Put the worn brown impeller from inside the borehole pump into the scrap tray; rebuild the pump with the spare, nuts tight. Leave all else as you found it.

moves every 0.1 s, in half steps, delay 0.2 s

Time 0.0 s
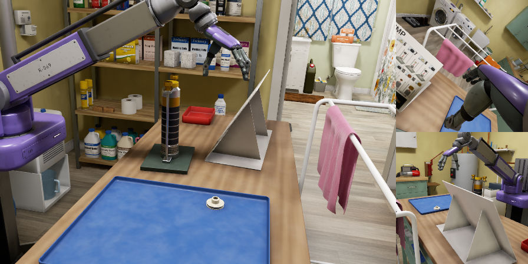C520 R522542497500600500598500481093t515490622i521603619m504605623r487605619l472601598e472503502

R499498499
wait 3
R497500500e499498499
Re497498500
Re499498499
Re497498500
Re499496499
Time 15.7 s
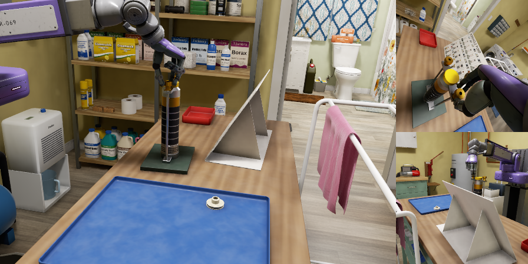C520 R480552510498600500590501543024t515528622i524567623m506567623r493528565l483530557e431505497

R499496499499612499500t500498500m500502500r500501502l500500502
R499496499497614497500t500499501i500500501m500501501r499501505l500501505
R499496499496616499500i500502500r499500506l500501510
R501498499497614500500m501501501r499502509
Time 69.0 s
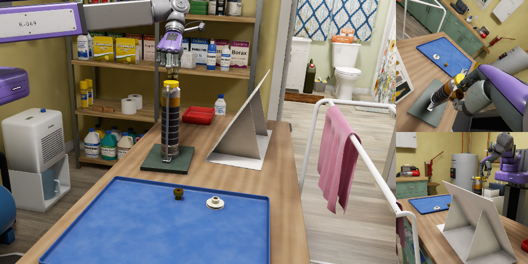C520 R483551536500600500485500401023t515527623i524565623m506565623r491531578l482533570e460504554

Rt501515496i499494499m500495498r500499497l501499498
Rt502522493i498490498m500492497r500499496l501499496
R499498499501482499500t503522492i498489497m500491496r500499496l502499496
R497498497501450499500t502522492i498487497m499490496r500499496l502500496
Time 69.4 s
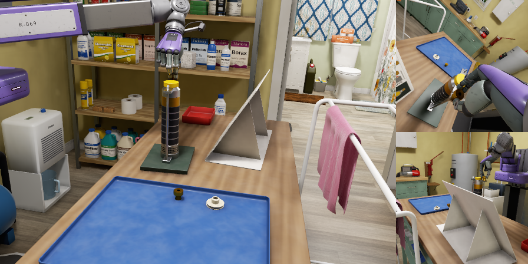C520 R483551536500600500485500401020t515529622i524564623m506564623r491531577l482532569e460504554

R497498497500418500500m499489496r500499496l502500496
R497498497500398500500r500499496l501499496
R497498497500388500500m500490496r500499496l500499496
R496498499501384499500r500499496l500499496
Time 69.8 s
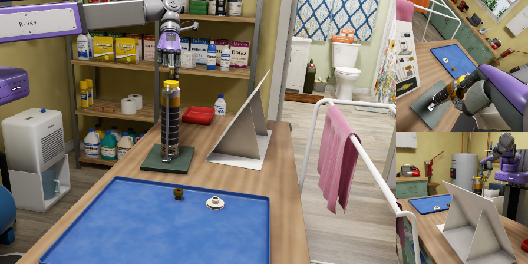C520 R483551536499600500525500403019t515529622i523563623m506563622r492529573l484532563e448504550

R496498499501384499500r500499496
R496498499501384499500r500499496l501500497
R497498497501384499500r500500496
R497498497503384497500
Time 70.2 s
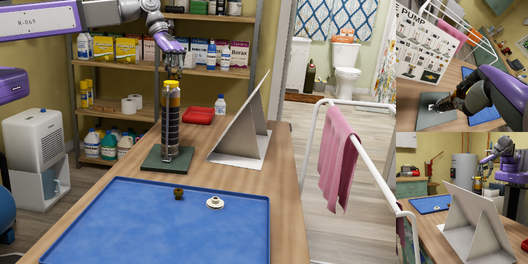C520 R483551536498600500587501451019t515529622i524563623m506563622r492528568l483530559e433504535

R497498497503386497500
R497498497504386498500r500500497
R497498497503386500500
R497498497503384500500
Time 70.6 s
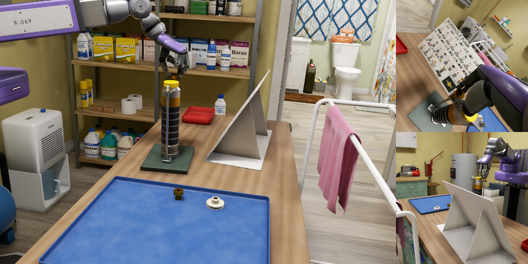C520 R483551536499600499596501529019t514530622i524563623m506564622r492528566l484531557e434505517

R497498497503390500500
R498498496503400500500
R498496496503428500500
R498496496501464501500
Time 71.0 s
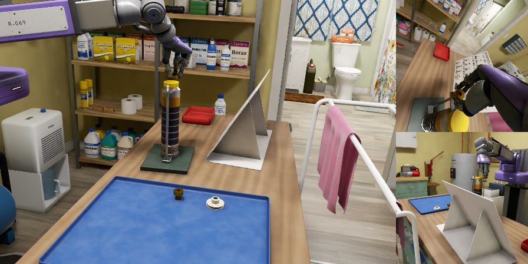C520 R483551536500600499547501588019t514529622i523563623m506564622r492528565l484531556e450504507

R500498497501488501500
hold
hold
R497498497500502500500t503517494i499492498m500493497
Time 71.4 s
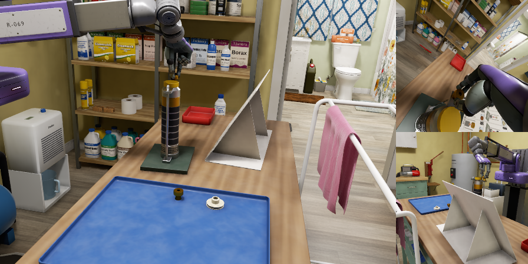C520 R483551536500600500524500597019t514529622i524563623m506563622r492528565l484531556e455504506

R497498497500510500500t501506498i500497499m500498499r500500499
R497498497500536500500t500499500i499500500m500501500r500500501l500500501
R499498499500568500500i499500500r499500500l500500499
R497498497500594500500t500499500i499500500r500500499l500500499
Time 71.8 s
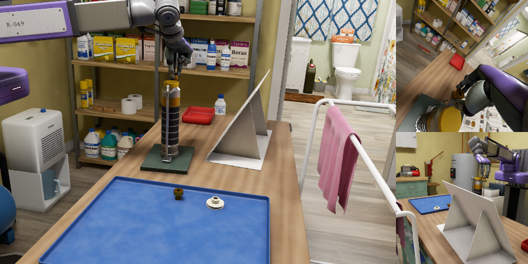C520 R483551536500600500535500594021t514529622i524564623m506565623r492528565l484531556e452504506

R497498497500606500500t501499500i500501500m500501500r500500499l501500500
R497498497500614500500t501497500i500502500m500503500l500500501
R497498500499616499500t501494500i500508500m500507500r500500503l500501504
R497498500497614497500t500496500i500508499l499500505
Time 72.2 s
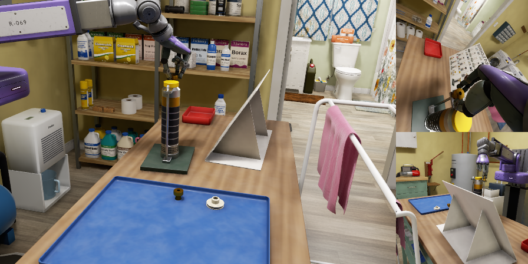C520 R483552536498600500587501548025t514527622i524566623m506567623r492528565l484531556e437505515

R499496499497614497500t500498500i500505499m500503500r499502507l499501510
R499496499497614497500i500500499r499502506l499500506
R500498500499616499500i500498500l500500506
R500498500499614499500r500501503l500500505
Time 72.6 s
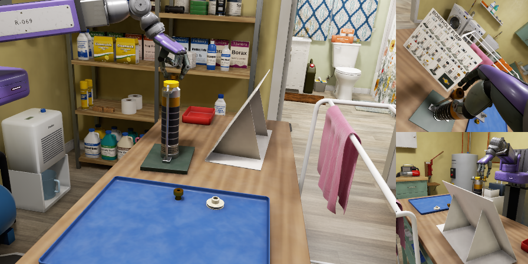C520 R483551536499600501598501480035t515523622i524573623m506572623r492529571l483531563e431505527

R500498500497614500500r500501503
R499498499497614500500r500501503
R499498499499614501500r500501502l500501502
R499498499497604503500l500501502
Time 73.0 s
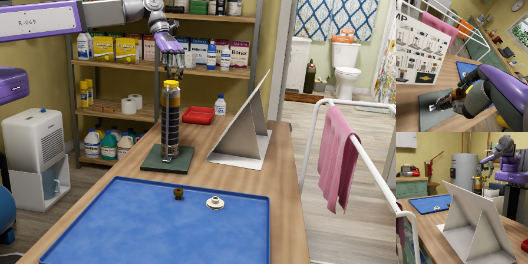C520 R483551536501600501545501411033t515523622i524571623m506571623r491531577l482531568e444504548

R499498499497588503500
R499498499497554503500
R499498499500522503500l500501501
hold
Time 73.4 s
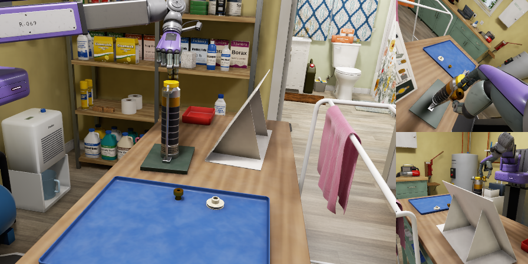C520 R483551536501600500487500401033t515523622i524571623m506571623r491531578l482532570e459504554

hold
Rt500502500m500499500
Rt500506500i500496500m500495500
Rt500509500i500493500m500492500
Rt500505500i500491500m500496500
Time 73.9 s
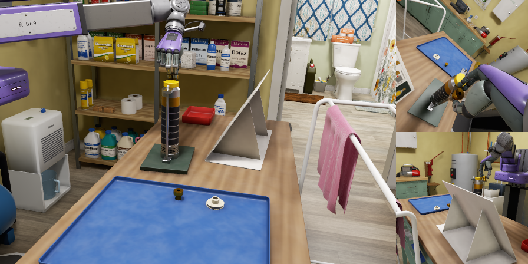C520 R483551536500600500485500401030t515525622i524571623m506570623r491531578l482532570e460504554

Ri500496500m500495500
Rt501503499i500500499m500499500
Rt501509497i499498499m500496499r500499498l501500499
Rt502513496i499496499m500495498r500499496l502499496
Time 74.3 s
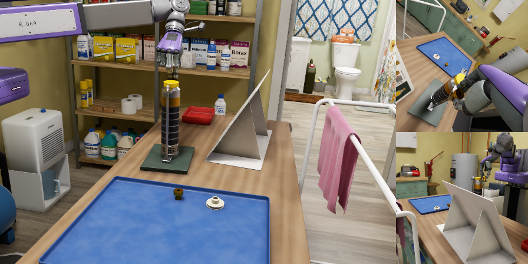C520 R483551536500600500485500401022t514528622i524566623m506565623r491531578l482532570e460504554

R497498497500494500500i499495499
R498498496500466500500i499494499m500494498r500499496l502499496
R498498496500434500500r500499496l501499496
R497498497501408499500t501512496r500499496l501499496
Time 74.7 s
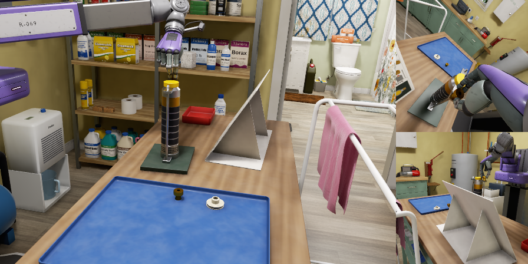C520 R483551536499600500494500400020t515530622i523565623m506564623r492530575l483531566e458504553

R497498497501394499500t500513496m500495498r500499496l501499496
R497498497500386497500t499514496i500494499r500499496l501500496
R499498499500384497500t499515495i499493498m500494497r500499496
R499498499501384499500r500499496l500500498
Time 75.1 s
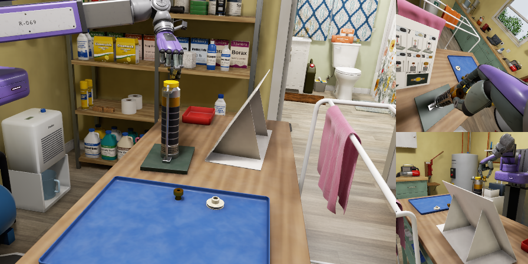C520 R483551536499600500560501420020t516530622i523565623m506564623r492529570l484530561e441504545

R499498499501386499500r500499496l500500498
R497498497503384497500
R497498497503384497500r500500497l500501499
R500498497503384500500
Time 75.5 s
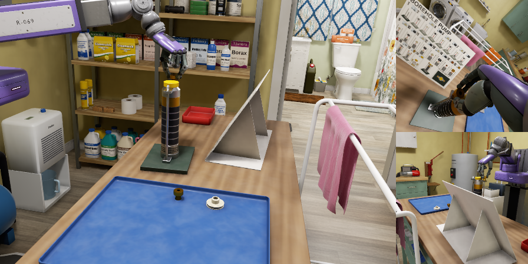C520 R483551536499600499599501489019t515531622i523565623m506565622r492528567l483530558e431505528

R500498497503384500500
R499498499503386500500t499513496m500492498r500501497
R499498499504386498500
R499496499504396501500
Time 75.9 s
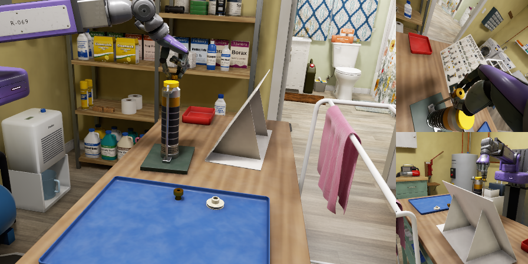C520 R483551536500600498576501565019t515531622i523565622m506565622r492528565l483531557e439505512

R499496499504410501500
R499498499501444501500
hold
R499498499501496501500
